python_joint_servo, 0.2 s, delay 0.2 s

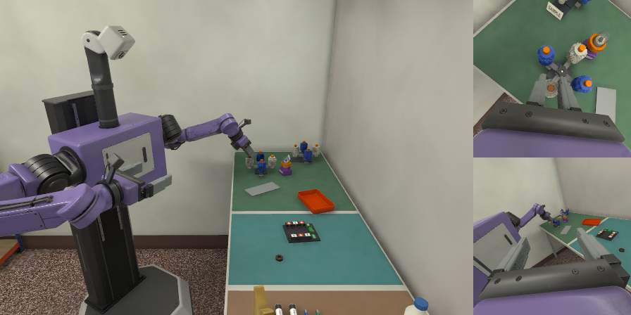R joints 151 87 36 132 13 -57 120, 363 -120 307, -3 100 -7, 99 2 -12, 94. L joints 124 144 70 140 7 110 17, 270 585 97, 29 51 -81, 87 -50 0, 26. Torso joints 572. Camera 948 -638 667, -49 78 -39, 85 52 -1
right.servo_j([2.630, 1.527, 0.628, 2.298, 0.227, -1.001, 2.102])
right.gripper.move(0.094)
left.servo_j([2.167, 2.511, 1.213, 2.444, 0.130, 1.916, 0.294])
left.gripper.move(0.026)
torso.move(0.572)

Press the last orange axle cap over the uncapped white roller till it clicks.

left.servo_j([2.157, 2.466, 1.312, 2.435, 0.176, 1.990, 0.248])
